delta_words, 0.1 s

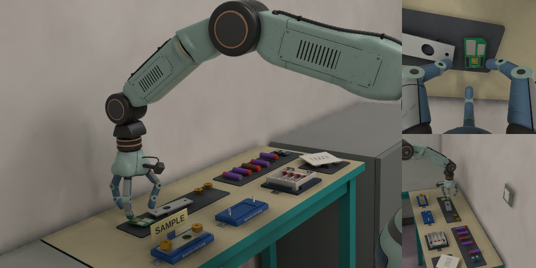R -200 448 1071, -4 100 -2, -91 -4 -42, 68, tips 0 -42 145, 36 21 144, -36 21 144. Base. Camera 485, -2 25 97, 100 8 0

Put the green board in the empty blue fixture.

R left 12 down 2 near 5 tipaway 1 tipright 2 open 1t500500500i500500500m500500500 B500500500
